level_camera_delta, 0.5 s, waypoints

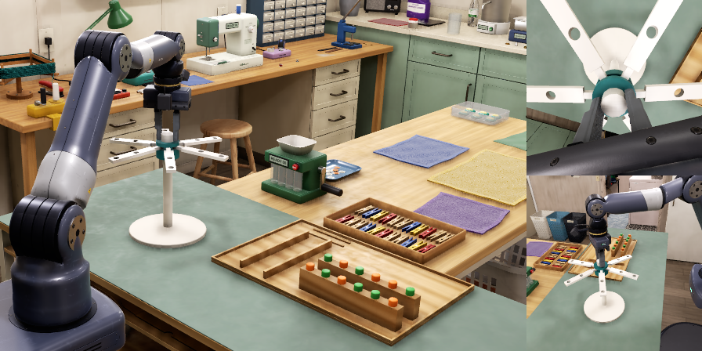R -215 605 1890, 0 100 0, 100 0 -9, 31. Base. Camera 869, 1 35 94, 100 -4 0

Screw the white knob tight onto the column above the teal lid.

R500500500500633500469 B500500500
